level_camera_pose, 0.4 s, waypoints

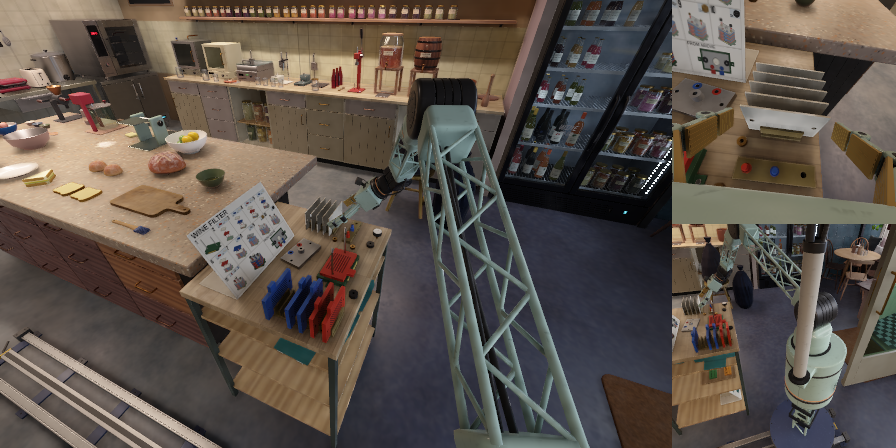R 8 737 1054, -65 70 28, 39 0 92, 176. Base. Head -16 37. Camera 1666, 0 60 80, 100 0 0
R502684513435570528539500592176 B500500500 E500500

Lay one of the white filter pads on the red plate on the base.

R502684513435570528539500592148 E501500
